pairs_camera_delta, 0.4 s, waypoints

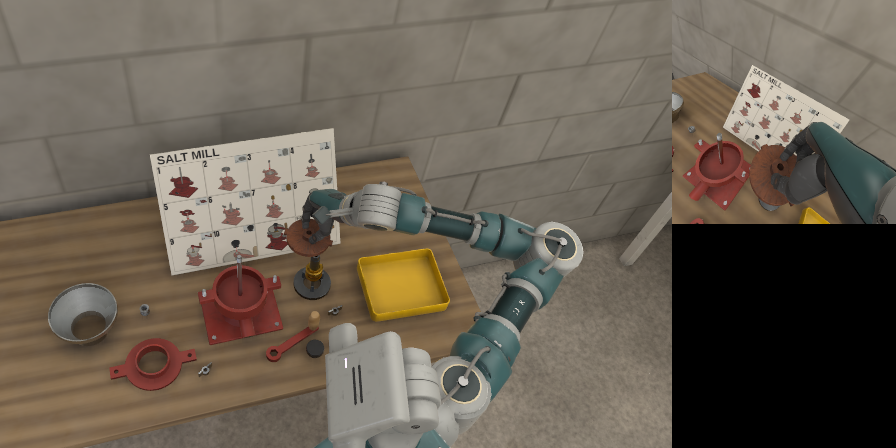R -52 15 1362, -37 63 69, -43 -77 48, 10, tips 16 30 124, 15 65 125, 7 45 63, -10 43 56, -22 42 51. Base. Camera 2153, 10 -59 -80

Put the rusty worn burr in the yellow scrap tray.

position x=+68 y=+3 z=+30 rotation rx=-1.5 ry=+7.1 rz=+9.4 grip=-10 thumb thumb_x=+5 thumb_y=+37 thumb_z=-17 index index_x=+8 index_y=-38 index_z=-20 middle middle_x=+0 middle_y=+0 middle_z=+0 ring ring_x=+0 ring_y=-1 ring_z=+1 little little_x=+1 little_y=-1 little_z=+1 | base forward=+0 left=+0 turn_left=+0.0
